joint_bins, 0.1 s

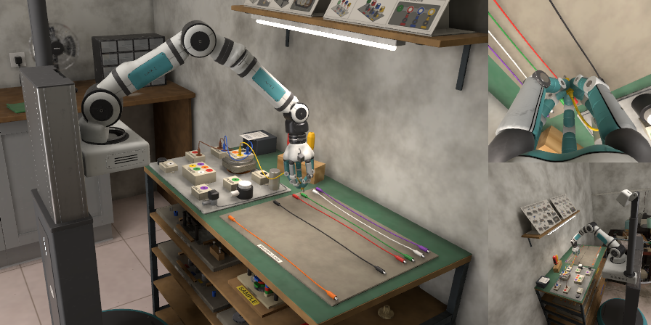R joints 21 50 82 -13 44 -104, 649 -264 103, 2 -18 -98, -5 98 -18, 6, tips 0 -13 142, 10 -3 146, 7 8 144, -7 7 145, -10 -4 146. Torso joints 750. Base. Camera -353 -1459 817, 50 78 -38, 85 -53 2

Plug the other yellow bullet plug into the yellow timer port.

125 116 135 132 131 144 50 128 128 128 128 128 128 128 128 128 128 128 128 128 128 128 128 128 128 128
